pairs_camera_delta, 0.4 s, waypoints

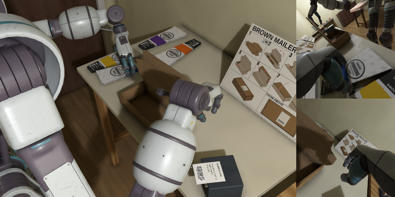R 195 47 1084, 17 63 76, 58 -69 44, 26, tips 21 35 153, 30 81 154, 6 82 155. L -109 -150 1572, 7 74 67, -41 -59 70, 77, tips 21 -6 153, 30 -105 155, 6 -103 154. Base. Camera 1762, -7 -74 -67

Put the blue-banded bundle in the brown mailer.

R: position x=+0 y=+0 z=+0 grip=-1 thumb thumb_x=+0 thumb_y=+0 thumb_z=+0 index index_x=+0 index_y=+0 index_z=+0 middle middle_x=+0 middle_y=-1 middle_z=-1 | L: position x=-2 y=-20 z=-19 rotation rx=-0.5 ry=+0.1 rz=-0.2 grip=-15 thumb thumb_x=+2 thumb_y=-30 thumb_z=-2 index index_x=+0 index_y=+18 index_z=-1 middle middle_x=+0 middle_y=+9 middle_z=-1 | base forward=-1 left=+0 turn_left=+0.0
